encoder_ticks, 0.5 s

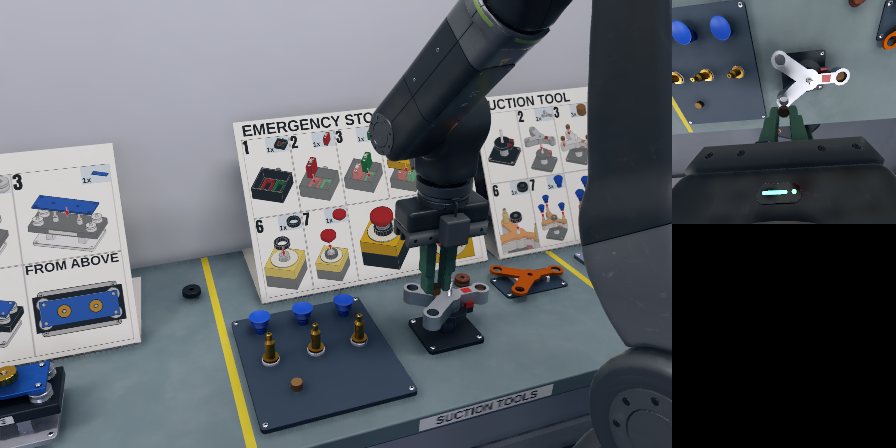R joints 11 28 109 0 43 13, 408 -131 123, 0 0 -100, -40 -92 0, 14. Torso joints 509. Base. Camera 8 401 548, 67 -59 -46, -67 -75 -1
2170,2363,3289,2051,2541,2192,14,509,0,0,2048

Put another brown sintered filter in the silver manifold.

2170,2415,3305,2051,2472,2192,0,509,0,0,2048
